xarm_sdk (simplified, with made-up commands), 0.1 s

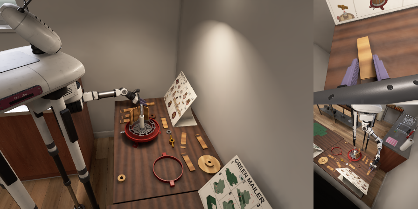R 879 7 802, 57 -56 -60, -70 -72 0, 33. Base. Camera -186 -852 1730, 68 47 -57, 58 -82 2
arm.set_servo_cartesian([878.6, 7.5, 801.7, 180.0, -53.0, -44.2])
arm.set_gripper_position(254)
base.move(0.0, 0.0, 0.0)

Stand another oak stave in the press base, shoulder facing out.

arm.set_servo_cartesian([878.6, 7.5, 801.9, 180.0, -53.0, -44.2])
arm.set_gripper_position(0)
